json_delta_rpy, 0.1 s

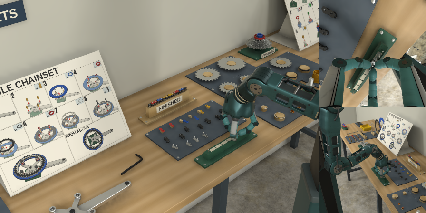R 236 237 26, 0 0 -100, -72 -69 0, 12, tips 0 -14 136, 12 7 136, -12 7 136. Base. Camera -808 364 843, 82 9 -56, 9 -100 -3

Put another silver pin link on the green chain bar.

{"arm": {"position": {"x": 0.1, "y": 0.2, "z": -0.6}, "grip": 0.00}}
